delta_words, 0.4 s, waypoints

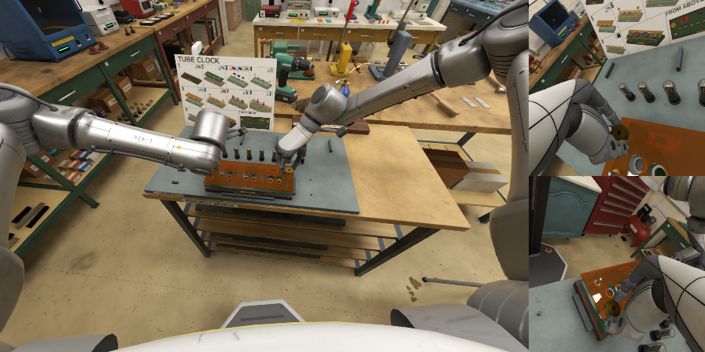R 84 470 425, 0 100 0, -89 0 -46, 11, tips 15 31 134, 17 70 135, 6 47 80, -10 44 71. L -177 470 455, 0 100 -1, 61 0 -79, 11, tips 15 -31 134, 17 -71 135, 7 -47 80, -11 -43 71. Base. Head -4 50. Camera 554, 0 77 64, 100 0 0

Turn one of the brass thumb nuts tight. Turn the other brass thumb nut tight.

R left 1 up 1 near 1 cw 50 close 11t503532488i505469487m500500494r500500495 L up 1 cw 50 close 11t503466487i505531488m500500494r500500495 B500500500
